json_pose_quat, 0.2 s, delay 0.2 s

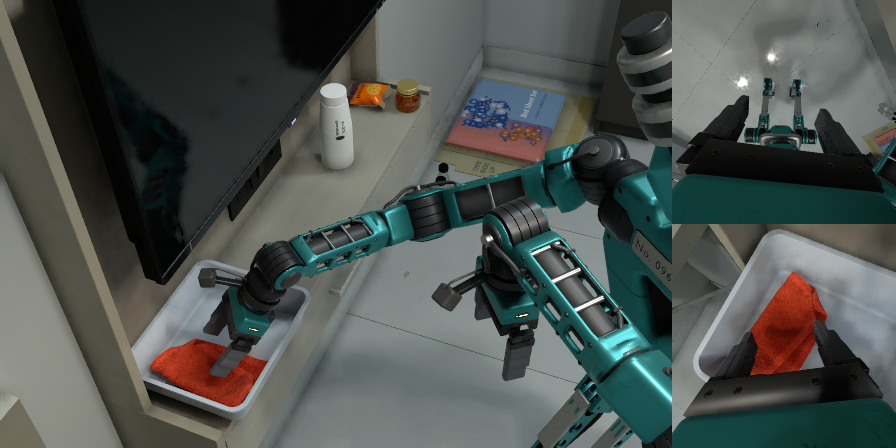R 704 -311 862, 60 -7 -80, -13 -99 0, 81. L 363 -1 1075, 0 -1 -100, -14 -99 1, 93. Camera 766 567 1946, -23 -69 -69, -93 36 -5
{"right": {"position": [0.704, -0.311, 0.862], "rotation": [0.019, 0.946, -0.061, 0.319], "gripper": 0.081}, "left": {"position": [0.363, -0.001, 1.075], "rotation": [0.003, 0.997, -0.072, 0.001], "gripper": 0.093}}

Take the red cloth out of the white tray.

{"right": {"position": [0.719, -0.313, 0.826], "rotation": [0.020, 0.952, -0.061, 0.300]}, "left": {"position": [0.362, -0.001, 1.075]}}
